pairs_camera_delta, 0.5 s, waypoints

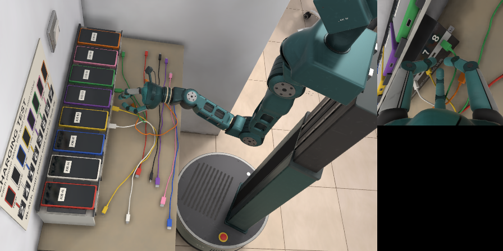R -238 -98 1351, -92 10 39, 40 36 84, 19, tips 0 -18 153, 16 9 153, -15 9 153. Base. Camera 1228, 17 -47 -87

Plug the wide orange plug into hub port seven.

position x=+24 y=-8 z=-10 rotation rx=-0.3 ry=+2.3 rz=-5.9 grip=+7 thumb thumb_x=+0 thumb_y=-2 thumb_z=+0 index index_x=+3 index_y=+2 index_z=+0 middle middle_x=-3 middle_y=+2 middle_z=+0 | base forward=+0 left=+0 turn_left=+0.0
